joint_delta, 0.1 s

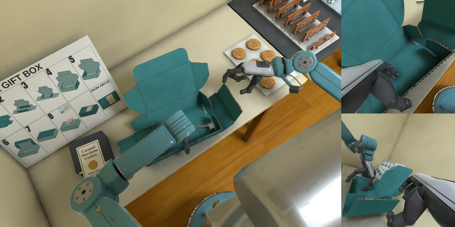R joints 14 45 -11 111 100 -49 -33, 449 -175 113, 9 62 -78, 63 58 53, 41, tips 15 8 117, 15 85 118, 6 44 74. L joints 64 26 -77 115 47 -96 78, 387 59 31, -37 2 -93, -93 6 37, 67, tips 15 -6 124, 21 -87 125, 4 -88 125. Torso joints 294. Base. Camera 130 179 900, 39 -14 -91, -47 -88 -6

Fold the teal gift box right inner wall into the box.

R494502499488491521578501t500500500m500500499 L494494495477509509488511t500500500i503477496m501499500 B500500500
